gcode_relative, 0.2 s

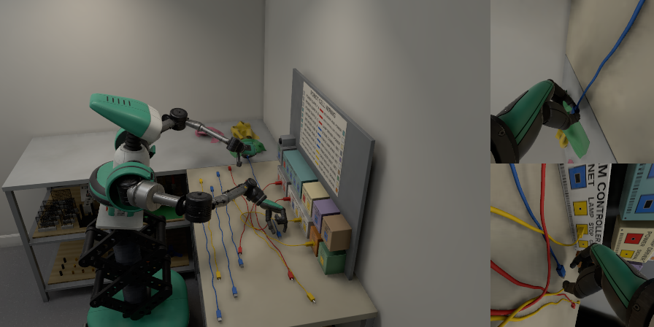R 637 -288 32, 1 -71 -71, 100 1 0, 18, tips 15 24 125, 15 70 125, 7 44 74, -10 40 66, -22 39 60. L 638 385 32, -2 71 -71, -100 -4 0, 3, tips 15 -34 125, 15 -60 126, 7 -44 64, -10 -42 57, -22 -41 52. Base. Camera 247 -1577 1091, 17 86 -48, 98 -19 -1

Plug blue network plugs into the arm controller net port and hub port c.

T1 G91 G1 X0.2 Y1.0 Z-1.5 A0.0 B0.0 C-0.5 S18.0
T2 G91 G1 X0.0 Y0.0 Z0.0 A0.0 B0.0 C0.0 S0.0
